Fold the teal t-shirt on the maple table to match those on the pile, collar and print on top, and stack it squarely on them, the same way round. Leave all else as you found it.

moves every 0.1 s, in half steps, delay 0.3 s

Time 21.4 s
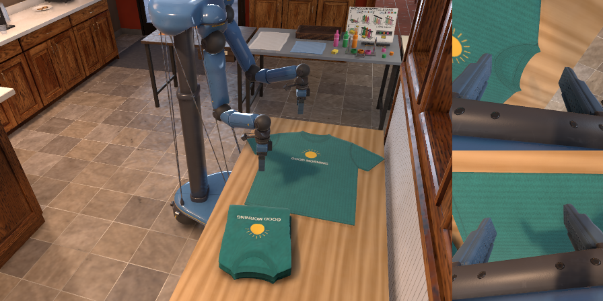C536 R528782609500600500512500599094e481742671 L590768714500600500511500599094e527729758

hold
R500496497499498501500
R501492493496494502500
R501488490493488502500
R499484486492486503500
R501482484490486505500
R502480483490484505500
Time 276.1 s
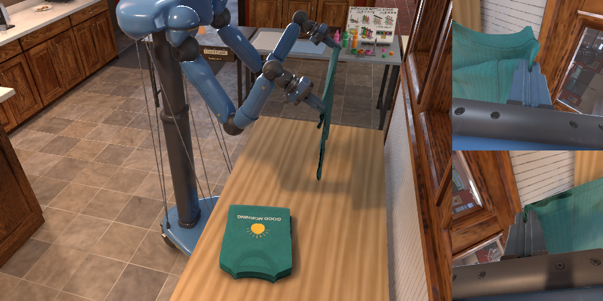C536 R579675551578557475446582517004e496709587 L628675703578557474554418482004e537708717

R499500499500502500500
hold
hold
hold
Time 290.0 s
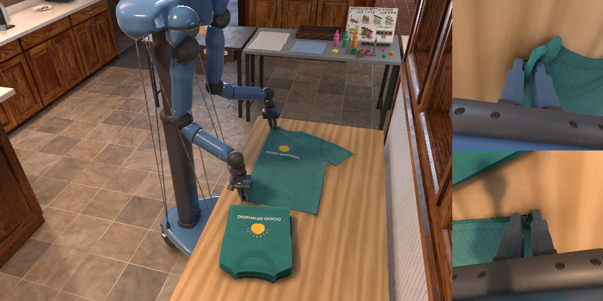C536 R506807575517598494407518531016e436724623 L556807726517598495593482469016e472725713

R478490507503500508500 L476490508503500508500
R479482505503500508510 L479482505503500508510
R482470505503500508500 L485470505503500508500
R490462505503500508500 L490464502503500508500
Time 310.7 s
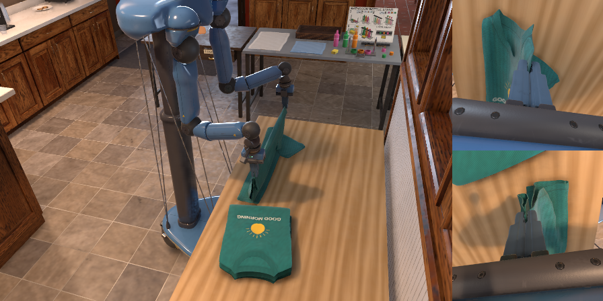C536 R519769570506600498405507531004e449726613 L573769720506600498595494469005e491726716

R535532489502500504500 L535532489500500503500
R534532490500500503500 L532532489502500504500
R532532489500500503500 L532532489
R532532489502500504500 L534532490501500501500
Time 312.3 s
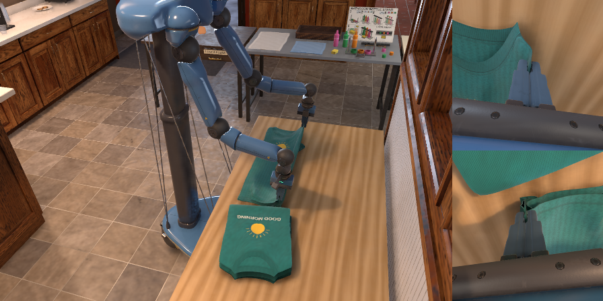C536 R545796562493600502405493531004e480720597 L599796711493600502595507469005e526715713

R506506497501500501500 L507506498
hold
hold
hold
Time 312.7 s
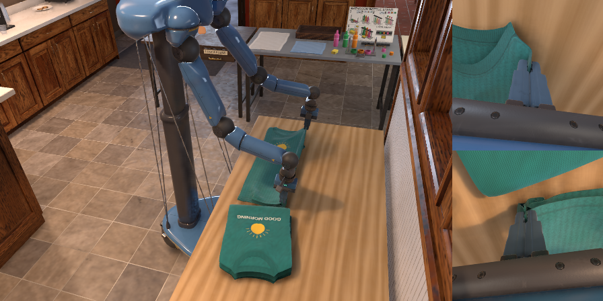C536 R548799561492600503405491531004e485718594 L601799711492600503595509469005e531712713

hold
hold
hold
hold
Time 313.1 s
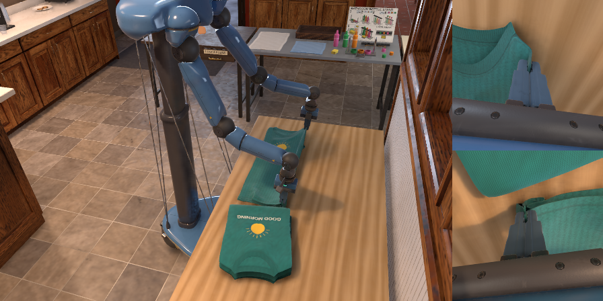C536 R548799561492600503405491531004e485718594 L601799711492600502595508469005e531712713

hold
R500498500 L500498500
hold
Re497514503 Le497514500
Re494524503 L500498500e492526500
Re493530505 Le490534499
Re494532503 Le492534500
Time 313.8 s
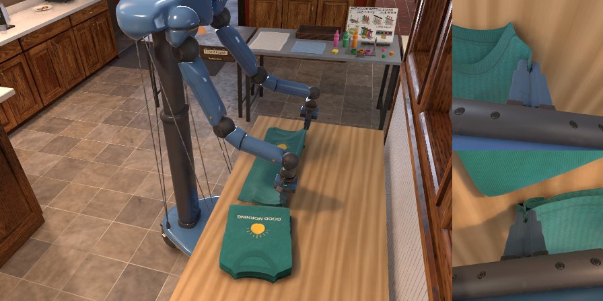C536 R548799561492600503405491531004e485718595 L601799711492600502595508469005e531713713

R499498499e494536503 L499498501e492538500
Re494538503 Le492540500
Re494540503 Le494542500
R500498500e497542503 Le494542500
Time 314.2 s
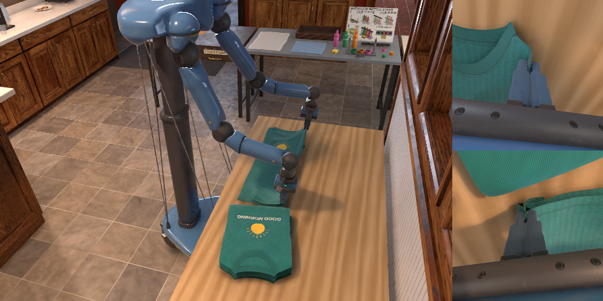C536 R548799560492600503405492531004e483726595 L601798711492600502595508469005e528721713

R500498500e499542501 Le497542500
Re499540501 Le497540500
Re500538500 Le500538500
Re501538499 Le500538500
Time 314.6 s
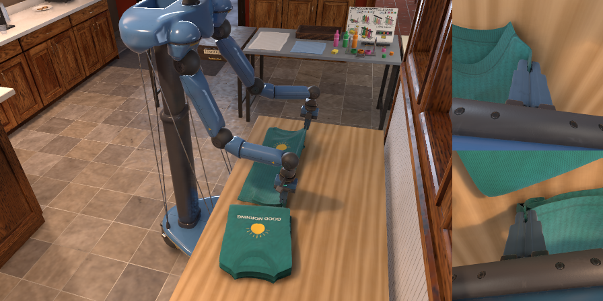C536 R548798561492600503405491531004e482735596 L601798711492600502595508469005e527731713

Re503538500 L500500500e503538500
R500500500e503538500 Le503538500
Re504536498 Le503536500
Re504530498 Le503528500
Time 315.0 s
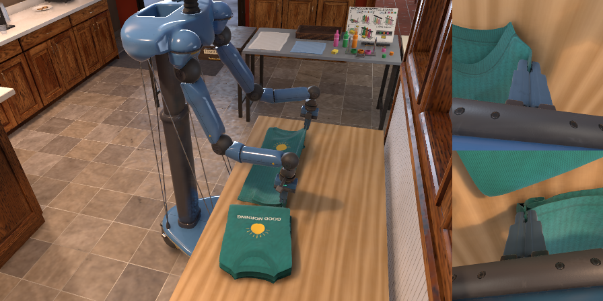C536 R548798561492600503405491531004e482744596 L601798711492600502595508469005e526740713

Re504522498 L499500501e504522501
Re503516500 Le503514500
R499502499 L500502500
Re500506500 Le503504500
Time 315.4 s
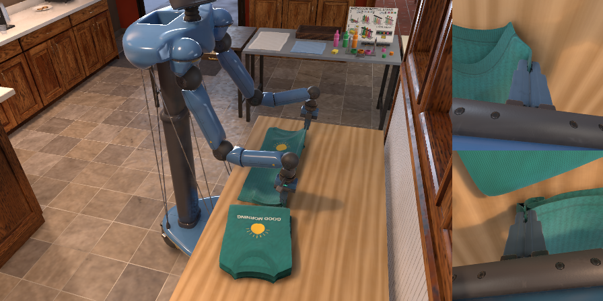C536 R548798561492600503405491531004e483750596 L601798711492600502595508469005e526747713

hold
hold
hold
L499500501
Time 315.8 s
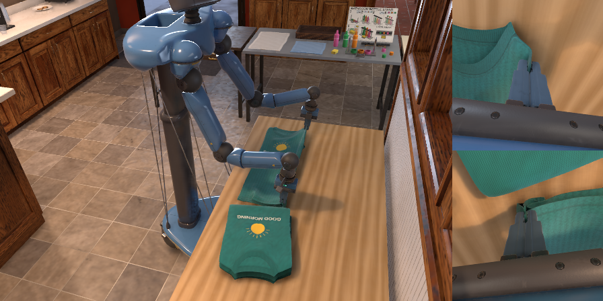C536 R548799560492600503405491531004e483752595 L601799711492600502595509469005e527748713

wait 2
R504500498 L504500498500500503500
R508502497500500503500 L510502498
R513504495 L511504497503500503500
R515506495502500504500 L513506495502500504500
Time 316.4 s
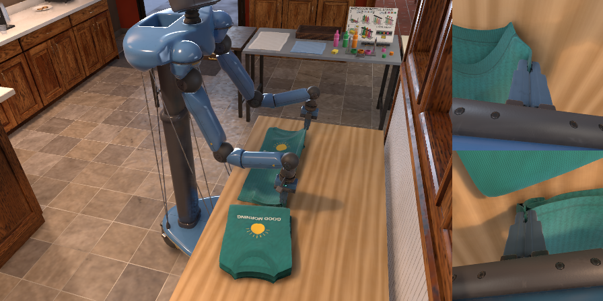C536 R548799560492600503405491531004e483752595 L602799710491600502595509469005e527748713

R515508495502500504500 L515508495502500504500
R515510495502500504500 L517510496502500504500
R517510494500500506500 L517510496
R517510494 L514512497502500504500
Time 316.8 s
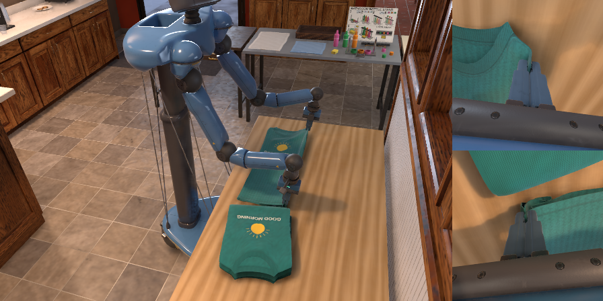C536 R552800559489599504406488531004e487749593 L604800709488599504594512469005e532745712

R515512495500500503500 L514514497
R511514497 L513514495501500501500
R511514497500500503500 L510514495501500501500
R508514497 L507514498500500503500
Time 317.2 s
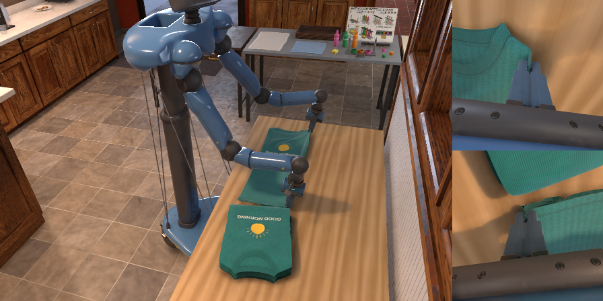C536 R555803558485599505406485531004e492747591 L608803709485599504594515469005e537741711

R507512495501500501500 L507512498
R504510498 L506508500501500501500
R503504500 L503504500
hold
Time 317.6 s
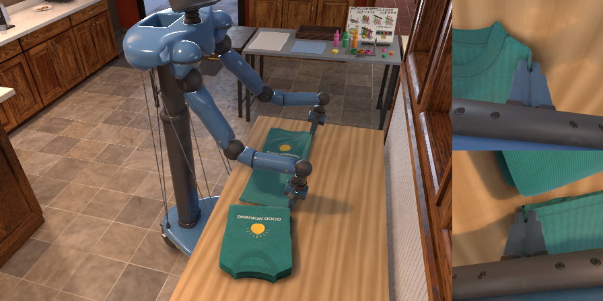C536 R557806557484599505406483531004e495744590 L610806708483598505594517470005e540739711

hold
hold
hold
R499500499499500501513 L500500500500500500512
hold
